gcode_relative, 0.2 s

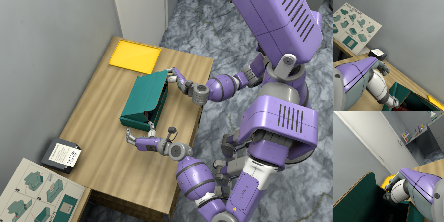R 485 -100 978, 94 21 -26, 22 -98 0, 0, tips 19 41 124, 26 53 127, 8 53 125, -10 44 55. L 476 176 1002, 55 -71 -44, -78 -62 4, 74, tips 15 -2 124, 24 -91 125, 6 -91 125, -10 -40 66. Base. Camera 225 572 1994, 15 -45 -88, -96 -29 -2

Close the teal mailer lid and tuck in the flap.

T1 G91 G1 X0.0 Y0.0 Z0.0 A0.0 B0.0 C0.0 S0.3
T2 G91 G1 X29.1 Y1.3 Z7.9 A1.5 B6.9 C-5.7 S74.2
